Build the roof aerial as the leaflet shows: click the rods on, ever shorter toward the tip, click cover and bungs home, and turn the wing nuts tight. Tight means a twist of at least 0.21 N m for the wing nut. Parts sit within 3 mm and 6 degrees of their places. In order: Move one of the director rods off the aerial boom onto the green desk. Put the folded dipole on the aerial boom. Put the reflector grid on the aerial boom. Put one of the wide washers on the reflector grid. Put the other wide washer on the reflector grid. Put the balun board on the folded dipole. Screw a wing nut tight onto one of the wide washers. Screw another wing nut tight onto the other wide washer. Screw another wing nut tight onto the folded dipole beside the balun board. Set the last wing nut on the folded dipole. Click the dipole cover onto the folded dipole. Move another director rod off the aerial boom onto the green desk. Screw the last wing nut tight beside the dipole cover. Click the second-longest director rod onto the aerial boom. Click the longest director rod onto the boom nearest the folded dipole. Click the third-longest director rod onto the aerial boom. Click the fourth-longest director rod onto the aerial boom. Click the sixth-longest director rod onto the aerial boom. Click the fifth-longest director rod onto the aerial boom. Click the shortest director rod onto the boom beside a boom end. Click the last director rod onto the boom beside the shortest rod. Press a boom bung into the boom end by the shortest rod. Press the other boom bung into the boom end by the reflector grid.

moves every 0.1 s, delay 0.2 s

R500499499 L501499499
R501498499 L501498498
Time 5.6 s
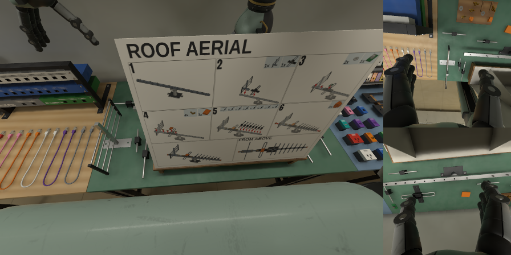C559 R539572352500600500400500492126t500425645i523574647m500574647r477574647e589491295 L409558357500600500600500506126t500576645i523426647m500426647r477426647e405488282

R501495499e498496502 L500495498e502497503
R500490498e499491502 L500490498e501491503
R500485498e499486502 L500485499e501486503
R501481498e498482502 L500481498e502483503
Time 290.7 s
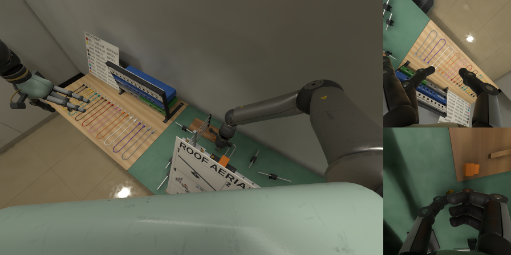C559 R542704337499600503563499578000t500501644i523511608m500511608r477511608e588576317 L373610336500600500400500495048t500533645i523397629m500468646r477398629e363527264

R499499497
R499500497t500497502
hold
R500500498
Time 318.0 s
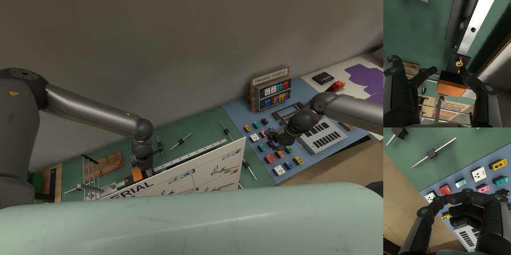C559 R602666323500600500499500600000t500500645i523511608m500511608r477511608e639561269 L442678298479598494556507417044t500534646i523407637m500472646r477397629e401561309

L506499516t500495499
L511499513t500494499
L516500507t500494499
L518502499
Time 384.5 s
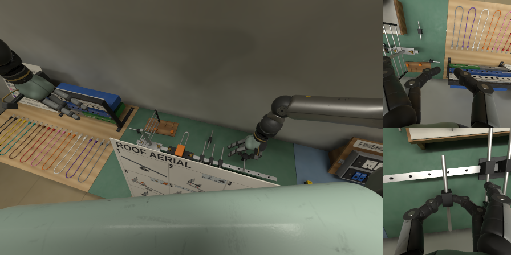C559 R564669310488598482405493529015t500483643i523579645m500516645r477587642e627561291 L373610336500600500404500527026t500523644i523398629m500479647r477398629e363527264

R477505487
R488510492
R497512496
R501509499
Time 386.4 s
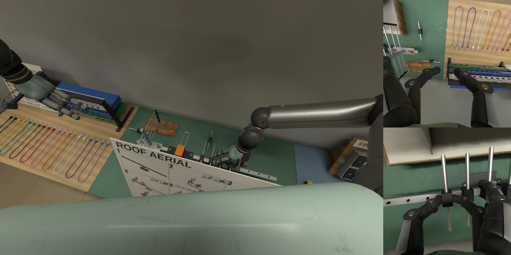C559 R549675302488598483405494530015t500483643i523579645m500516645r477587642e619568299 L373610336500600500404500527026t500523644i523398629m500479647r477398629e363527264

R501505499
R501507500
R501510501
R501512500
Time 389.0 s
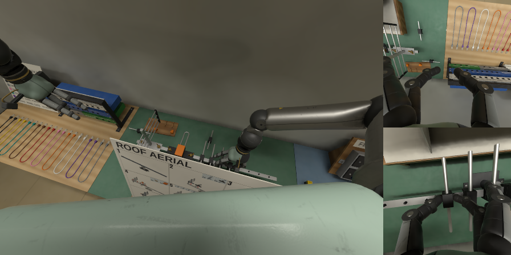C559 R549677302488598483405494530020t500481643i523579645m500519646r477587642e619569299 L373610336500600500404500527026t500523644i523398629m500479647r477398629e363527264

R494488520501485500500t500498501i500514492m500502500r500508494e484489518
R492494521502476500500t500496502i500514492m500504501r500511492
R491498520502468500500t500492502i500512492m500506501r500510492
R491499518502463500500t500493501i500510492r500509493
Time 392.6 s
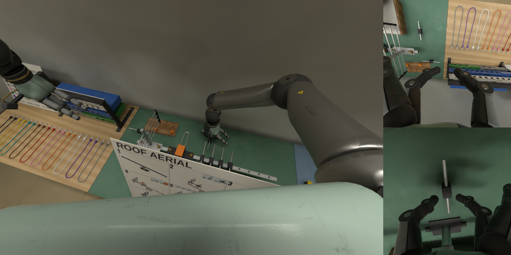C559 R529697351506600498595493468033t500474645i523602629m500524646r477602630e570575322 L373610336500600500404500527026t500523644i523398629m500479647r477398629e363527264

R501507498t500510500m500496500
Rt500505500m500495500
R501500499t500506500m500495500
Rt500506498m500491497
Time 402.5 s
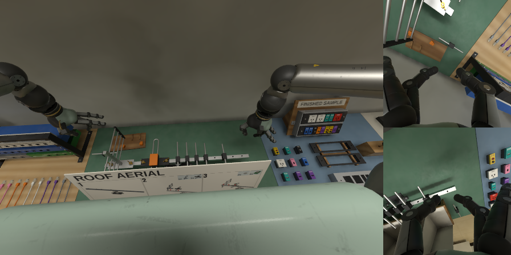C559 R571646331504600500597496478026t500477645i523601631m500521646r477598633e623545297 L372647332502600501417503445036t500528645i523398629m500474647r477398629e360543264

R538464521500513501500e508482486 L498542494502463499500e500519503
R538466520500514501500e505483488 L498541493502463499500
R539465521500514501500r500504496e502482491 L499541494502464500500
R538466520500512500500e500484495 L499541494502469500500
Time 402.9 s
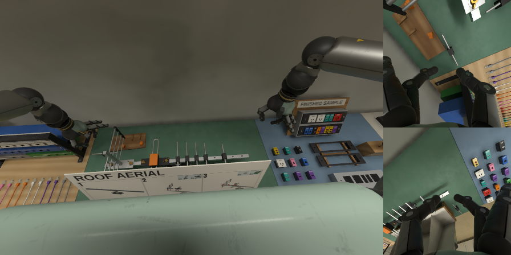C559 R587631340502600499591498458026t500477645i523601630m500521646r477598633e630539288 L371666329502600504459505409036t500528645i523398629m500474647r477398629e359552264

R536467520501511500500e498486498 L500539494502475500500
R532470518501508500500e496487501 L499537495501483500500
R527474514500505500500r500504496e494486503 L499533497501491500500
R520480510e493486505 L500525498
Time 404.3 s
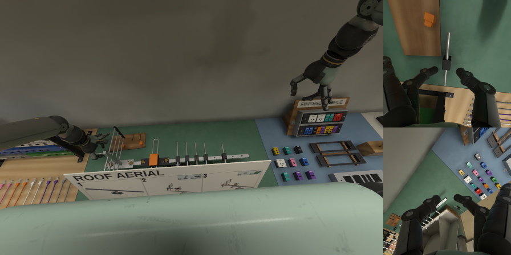C559 R611609353500600499580500440026t500477645i523601630m500521646r477597634e629526284 L370694327500600507506507400036t500528645i523398629m500474647r477398629e364567270

Rr500504496
hold
Rr500504497 L500500499
L499505500
L498510501t500498500m500502500
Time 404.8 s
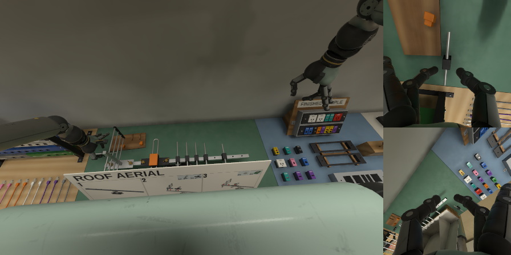C559 R611609353500600499580500440026t500477645i523601630m500521646r477599632e629526284 L370694327500600507506507400036t500528645i523398629m500474647r477398629e364567270

R499500499r500501499 L497513502500499500500t500495499i500501501m500507498r500501501
L497515502t500498500i500499500m500502500r500499500
L499515501500499500500t500496500m500503500
L500512500t500494500m500505501
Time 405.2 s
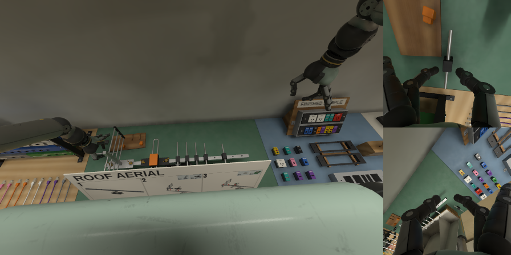C559 R611609353500600499580500440026t500477645i523601630m500521646r477603629e629526284 L369699328500600507507507400030t500526645i523398629m500478646r477398629e366569272

L500506499t500491500m500504500r500501501
L500502499t500495500m500505500
Lt500495500m500505500
Lt500495498m500509497
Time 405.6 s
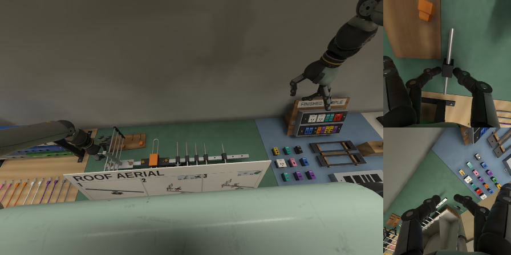C559 R610609353500600499580500440026t500477645i523601630m500521646r477602629e629526284 L369704328500600507508507401021t500520645i523398630m500481647r477397629e368573274

Lt500481492i500502502m500528486r500503503
Lt500469483i500505504m500543471r500506505
L500498499t500467481i500508507m500545468r500506505
L500492499t500466480i500507506m500546467r500506505
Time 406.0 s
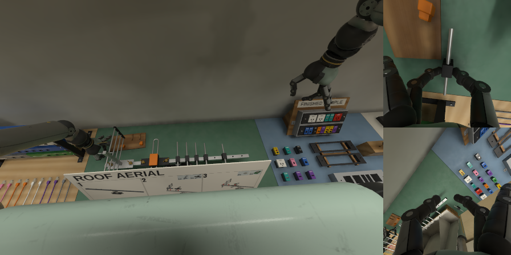C559 R610609353500600499580500440026t500477645i523601630m500521646r477602629e629526284 L369704328500600507508507401016t500518645i523399631m500484646r477398630e368573275

L501483499i500506505m500547466r500506505
L501472498i500506504r500506505e492482495
L500461498r500506504
R501499498 L501449499
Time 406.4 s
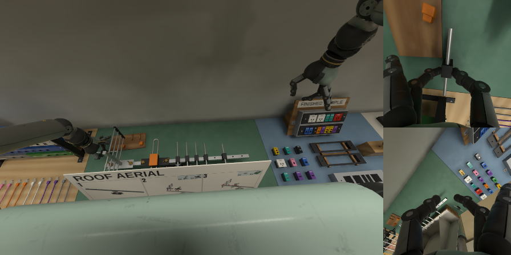C559 R610609353500600499580500440026t500477645i523601630m500521646r477602629e629526284 L369699328500600507508507401015t500516644i523407637m500484646r477406636e367571273

L502442498499500500500i500505503r500503502
L505438499499501500500i500506503r500505503
L508437498499503500500
L515437498499506500500i500504502r500503502e494477486
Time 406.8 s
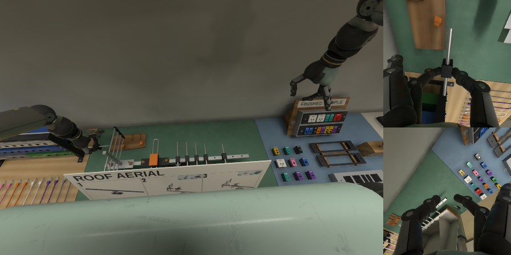C559 R611609353500600499580500440026t500477645i523601630m500521646r477602629e629526284 L370677328499600507508507401015t500516644i523412640m500484646r477411640e360560265

L522440497499508500500i500505502r500502501e496479490
L531446496499511500500e499484497
L538453494499514499500e501488501
L547463494499516499500i500503501r500502501
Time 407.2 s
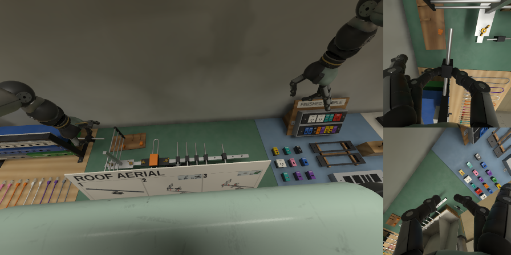C559 R611609353500600499580500440026t500477645i523601630m500521646r477602629e629526284 L377651327500600507498507400015t500516644i523419644m500484646r477415642e357550258

L554474493499517500500
L560485493499518500500
L563495493500518500500
L564503492500519500500e517494538
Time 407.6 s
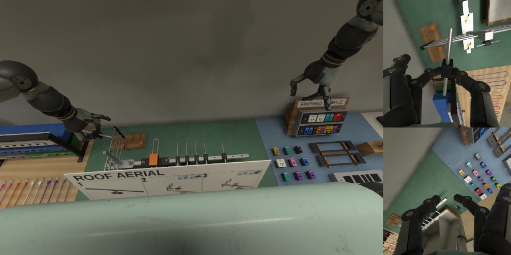C559 R611609353500600499580500440026t500477645i523601630m500521646r477602629e629526284 L397636325501600507474507404015t500516644i523422645m500484646r477417643e358546259

L564507492500519500500e522495543
L563509492500518499500e526499544
L562510492499518499500e533502547
L562510492499519499500e538505547
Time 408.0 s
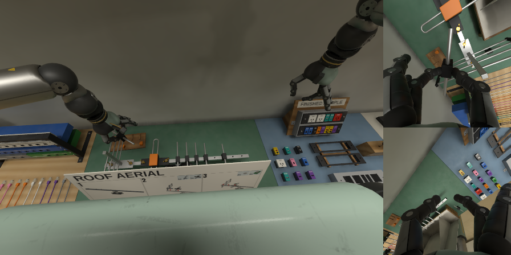C559 R611609353500600499580500440026t500477645i523601630m500521646r477602629e628526284 L425638322503600506448507415015t500516644i523422645m500484645r477417643e365544275

L563510493500518499500e543505546
L562511493501518500500e548507544
L563510494501518500500e551508541
L562510493500518499500e554509535
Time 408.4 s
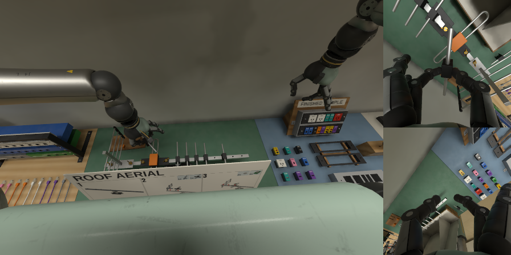C559 R611609353500600499580500440026t500477645i523601630m500521646r477602629e628526284 L452643319505600504427506432015t500516644i523422645m500484645r477417643e380545295

Re498499503 L562509494500519499500e558508532
L562510494500519500500e561510527
L562510495500518499500e562510521
L561512494500518499500e561512515
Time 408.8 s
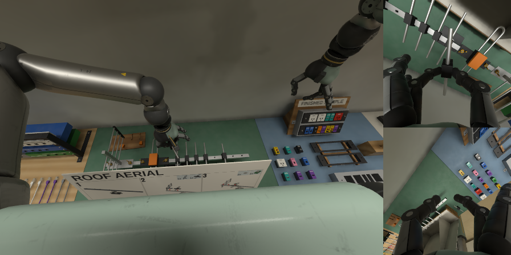C559 R610608353500600499580500440026t500477645i523601630m500521646r477602629e628527283 L480647316506600503411506455015t500516644i523422645m500484645r477417643e404549311

L562511495501518499500e562509510
L561515495501515500500e564511505
L559517496500513500500e563512500
L553522496500510499500
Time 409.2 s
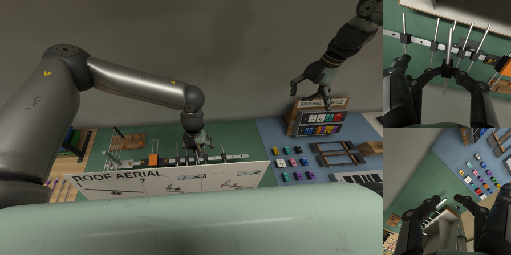C559 R610609353500600499580500440026t500477645i523601630m500521646r477602629e628526284 L507653314506600501402506480015t500516644i523422645m500484645r477417643e431553318

L544526496501507499500
L527531497
L513531498501501499500
L503527499500501499500
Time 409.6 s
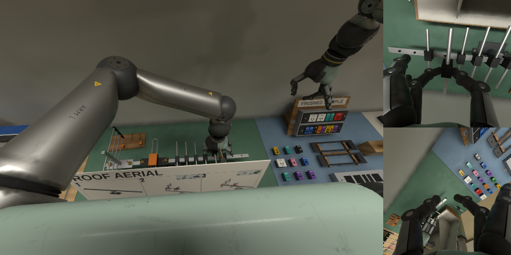C559 R610608353500600499580500440026t500477645i523601630m500521646r477602629e627526284 L528663312506600500400506493015t500516644i523422645m500484645r477417643e455559316

L499519499
L498509499
L499502498
hold
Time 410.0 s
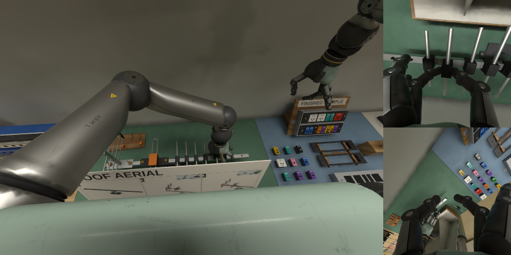C559 R610608353500600499580500440026t500477645i523601630m500521646r477602629e628526284 L531673312506600500400506494015t500516644i523422645m500484645r477417643e461567314

hold
hold
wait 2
L498499499
hold
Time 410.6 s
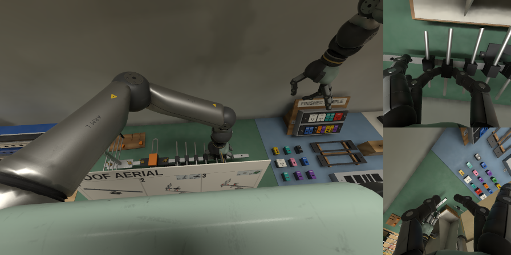C559 R610608353500600499580500440026t500477645i523601630m500521646r477602629e627526284 L531674312507600500400507494015t500516644i523422645m500484645r477417643e460567314

hold
hold
L497500499500499499500
L496502500499498499500
L496503499
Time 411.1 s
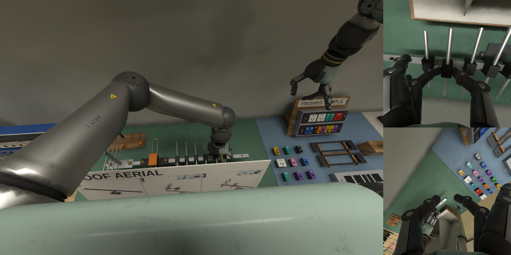C559 R610608353500600499580500440026t500477645i523601630m500521646r477602629e627526284 L530674312507600500400507494015t500516644i523422645m500484645r477417643e460567314

L498504499
L499504499
L499504499
L499504498
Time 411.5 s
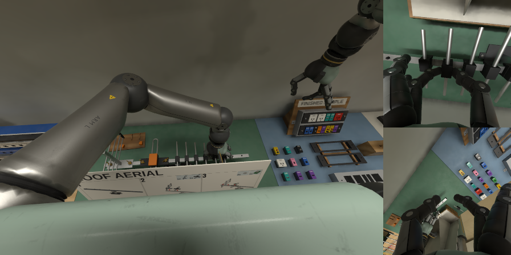C559 R610608353500600499580500440026t500477645i523601630m500521646r477602629e628526284 L530675313507600499401507492015t500516644i523422645m500484645r477417643e459568314

L499505498
L499507499e504503497
L499508499e504503497
L499510499e504506497
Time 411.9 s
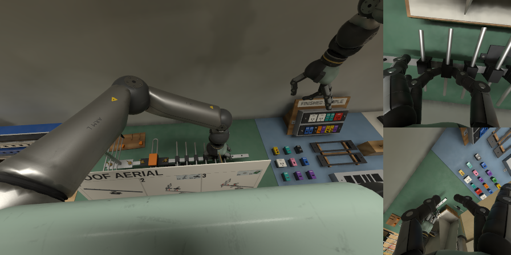C559 R610608353500600499580500440026t500477645i523601630m500521646r477602629e627526284 L530678312507600499401507492015t500516644i523422645m500484645r477417643e459570314

L499512499e503506498
Le503506498
hold
L499506499
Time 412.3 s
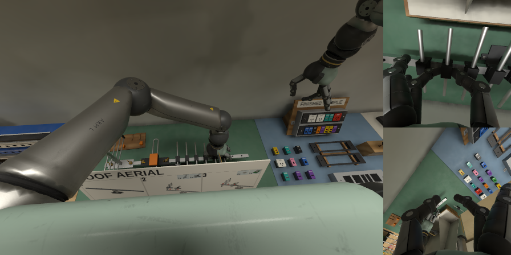C559 R610609353500600499580500440026t500477645i523601630m500521646r477602629e628526285 L530680313508600500401508492014t500515643i523422645m500483645r477417643e460571314

L499502499
L499499499
L499497499
L499497499
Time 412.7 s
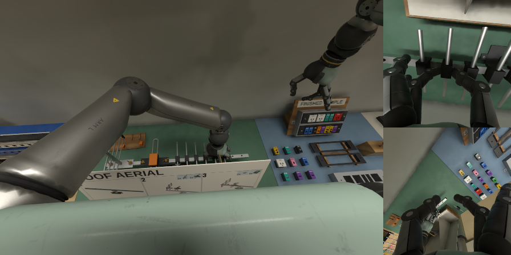C559 R610609353500600499580500440026t500477645i523601630m500521646r477602629e628526285 L530679313508600499401507492014t500516643i523422645m500483645r477417643e460570314

L499497499
hold
hold
hold
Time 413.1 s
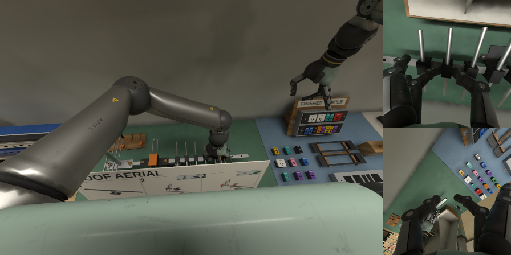C559 R610609353500600499580500440026t500477645i523601630m500521646r477602629e627526284 L530679312507600499401507492015t500516643i523422645m500484646r477417643e459570314

L499498499t500482492m500528487
Lt500499500m500501500
Lt500501500m500500501
L499499499m500500499
Lt500500499m500500499
Lt500501499i500498499m500500499r500499499
L498495498500503500500t500502499m500499499
L496490496501506500500
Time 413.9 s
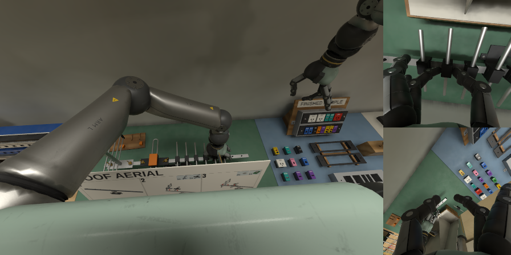C559 R610609353500600499580500440026t500477645i523601630m500521646r477602629e628526284 L530679313508600499401507492020t500518644i523422645m500481646r477417643e459570314

L489484495501507500500t500501500
L479479494500507500500
L467475495500507500500t500501501i500492496m500500501r500493496
L456473495500509500500t500504501i500488493m500497501r500488493e461476508
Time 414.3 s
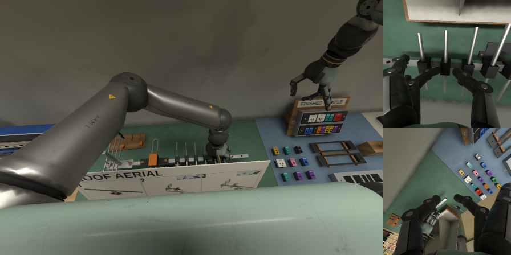C559 R610609353500600499580500440026t500477645i523601630m500521646r477602629e627526284 L528675311507600500400507499022t500520643i523421644m500480646r477416643e457567315

L448473495499514500500t500507501i500483490m500494501r500487491e454472506
L444475495499519500500r500489492e451472502
L443477496500524501500i500491494r500495496e451472499
L443478496500527501500i500493494r500493494e451473494
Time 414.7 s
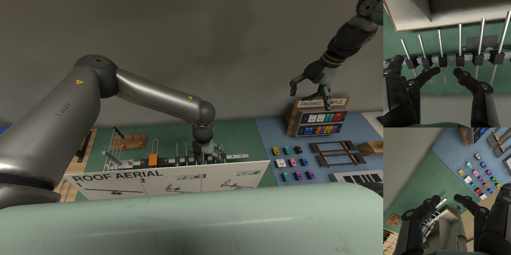C559 R610609353500600499580500440026t500477645i523601630m500521646r477602629e628526284 L511664310508600499401508514027t500523644i523410638m500478646r477405636e440557318

L442479496499528501500r500496496e449472490
L442479497499528500500i500496497r500497497e451471485
L441480497500528500500r500497497e449474480
L441481496500528500500r500497498
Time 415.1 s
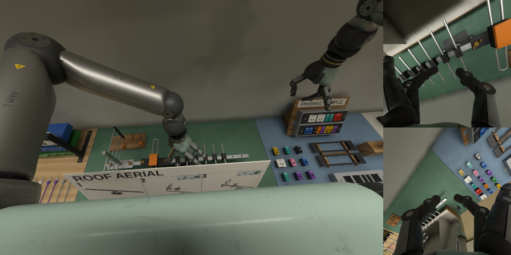C559 R610609353500600499580500440026t500477645i523601630m500521646r477602629e628526284 L486655309506600496414507550035t500527645i523400631m500474647r477400631e418545316

L441480496500528501500
L441480496500529501500r500496497
L442481497500529501500r500498498e453490463
L441482497499528501500e454496459
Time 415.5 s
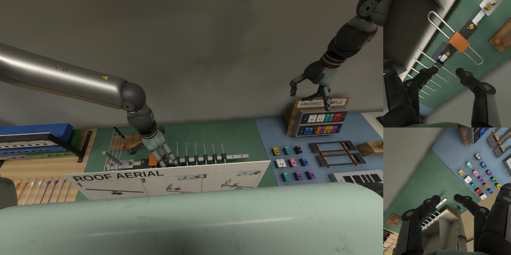C559 R610609353500600499580500440026t500477645i523601630m500521646r477602629e628526284 L461646308505600495442507581035t500527645i523397629m500474647r477399631e395535305

L441483496499528500500
L440484497500529500500r500498498
L440487496500530501500r500497497
L440491496500530501500e473502456
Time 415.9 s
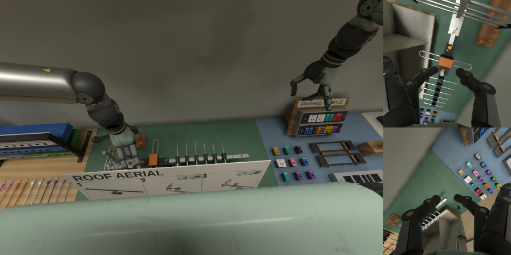C559 R611609353500600499580500440026t500477645i523601630m500521646r477602629e628526284 L436638307502600493481507598035t500527645i523398629m500474647r477400631e375531286

L442500494500526501500e476509458
L445512492500521501500
L454528489500513501500e483529468
L464540485500509501500e487536474
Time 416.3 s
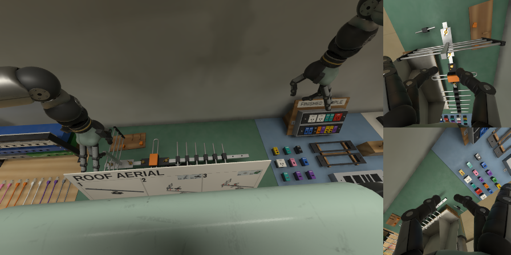C559 R611609353500600499580500440026t500477645i523601630m500521646r477602629e628526284 L411635306499600494523506597035t500527645i523398629m500474647r477400631e361534265

L473548480500514501500e491535480
Re499499502 L480552477501521501500e495528484
L486554474501529501500e497524486
L490553473501534501500e499522489
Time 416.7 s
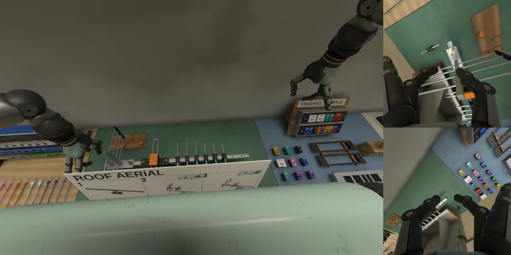C559 R611609353500600499580500440026t500477645i523601630m500521646r477602629e629526284 L394651300498600493542507590035t500527645i523398630m500474647r477400631e356547252

L492552472501535500500e501519493
L494550472501534500500e501516495
L497544474501530500500e501514498
L500537475501526500500e501513498
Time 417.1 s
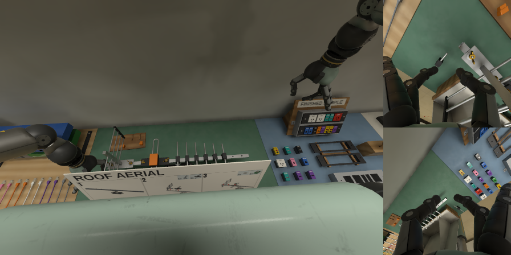C559 R611609353500600499580500440026t500477645i523601630m500521646r477602629e628526284 L389674289495600495578507562035t500527645i523398630m500474647r477400631e355557247

R500499499 L504528475501521500500e501511497
L508520476500516500500e501509499
L509511482500511500500e501506500
L507506487501507500500
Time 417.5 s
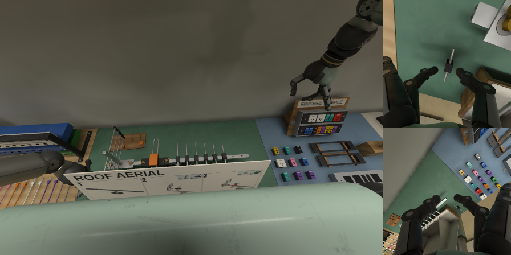C559 R611609353500600499580500440026t500477645i523601630m500521646r477602629e629526284 L389691278493600498596507527035t500527645i523398630m500474647r477400631e355562246

L504502493
hold
L500499499500500500500
hold
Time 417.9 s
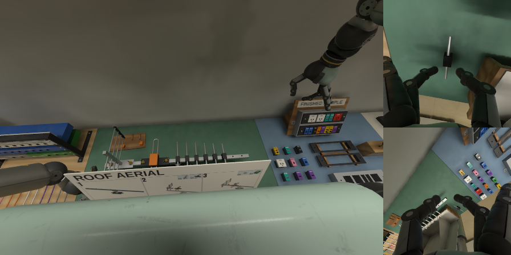C559 R611609353500600499580500440026t500477645i523601630m500521646r477602629e628526285 L391694273493600499599507515035t500527645i523398630m500474647r477400631e355564246

L500500500
L500505501
L499510502t500499500m500502500r500498498
L498514502500501500500t500498500m500505499
L498516501500502500500t500491498i500502502m500515496r500500499
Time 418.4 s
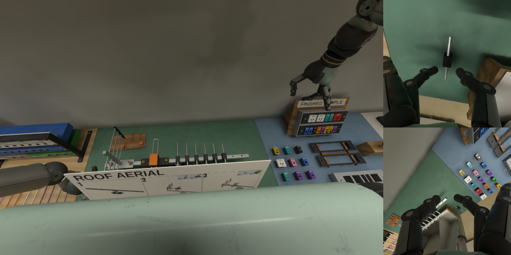C559 R611609353500600499580500440026t500477645i523601630m500521646r477602629e628526285 L391695273493600499599507516035t500527645i523398630m500474647r477400631e355564246

L498515500t500498500i500500499m500502500r500497497
L499512499t500496501m500502501
L499507499t500498501m500500502
Lt500497501m500503501
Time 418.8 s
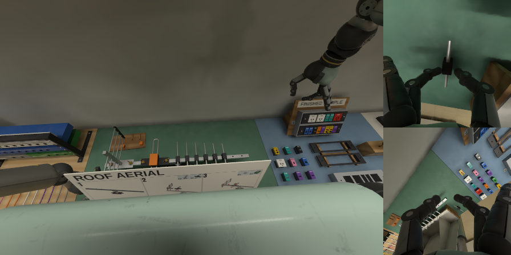C559 R611609353500600499580500440026t500477645i523601630m500521646r477602629e628526284 L391702274493600499599507514021t500522644i523399631m500483645r477402633e357568250

Lt500495500m500504500
Lt500495500m500504500
Lt500494498m500509497r500497497
L500500499t500482492i500498499m500529485r500499499
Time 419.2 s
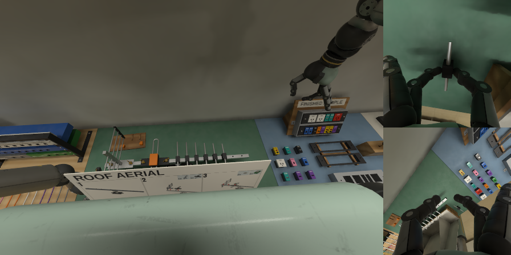C559 R611609353500600499580500440026t500477645i523601630m500521646r477602629e628526284 L390704274493600499599507514020t500520645i523402633m500483647r477401632e357569251

Lt500470483i500502501m500544470r500502502
Lt500469482i500505504m500545468r500505504
L501500498t500469482i500506505m500545468r500506504
Lt500468482i500507505m500547466r500506504
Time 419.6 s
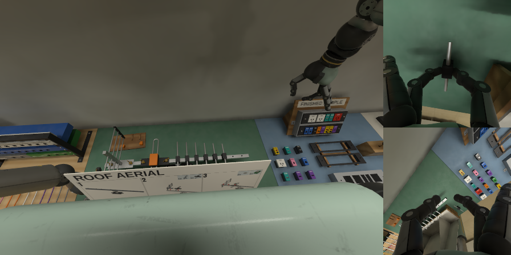C559 R611609353500600499580500440026t500477645i523601630m500521646r477602629e628526284 L390704274493600499599507514015t500517644i523403634m500485646r477403634e357569251

Li500506504m500548465r500505503
Lt500468481r500507504
hold
Li500497498r500507504
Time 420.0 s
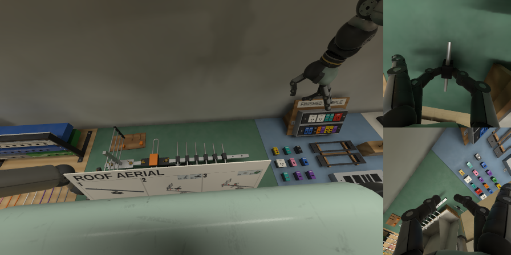C559 R611609353500600499580500440026t500477645i523601630m500521646r477602629e628526284 L391704274493600499599507514015t500517644i523413641m500485646r477410639e357569252

L501496499r500506503
L501489499
L498483502m500548464r500504502
L493479507r500504502
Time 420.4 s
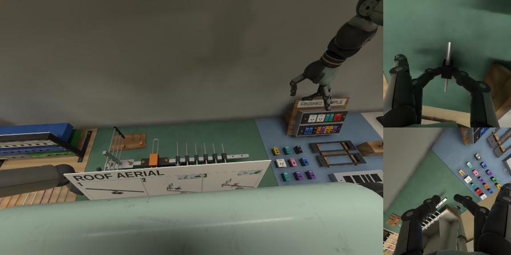C559 R611609353500600499580500440026t500477645i523601630m500521646r477602629e628526284 L391703274493600499599507514015t500517644i523415642m500484646r477418643e357569251

L485482515
L476489524
L473493529
L476490530
